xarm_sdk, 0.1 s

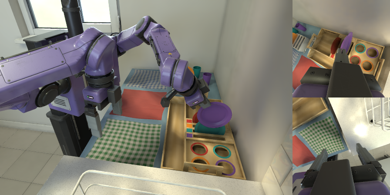R 348 -259 1067, 0 0 -100, 0 -100 0, 94. L 588 -23 1038, 41 55 -72, 46 -81 -36, 3. Base. Camera 621 -588 1405, -35 77 -54, 92 40 -2
right.set_servo_cartesian([348.2, -259.3, 1066.8, 180.0, -0.1, 0.1])
right.set_gripper_position(850)
left.set_servo_cartesian([588.0, -22.8, 1037.6, -153.5, -36.2, 13.2])
left.set_gripper_position(23)
base.move(0.0, 0.0, 0.0)

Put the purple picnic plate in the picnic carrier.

right.set_servo_cartesian([348.2, -259.9, 1066.5, 180.0, 0.0, 0.1])
left.set_servo_cartesian([587.3, -23.5, 1007.5, -153.7, -36.1, 13.3])
left.set_gripper_position(0)
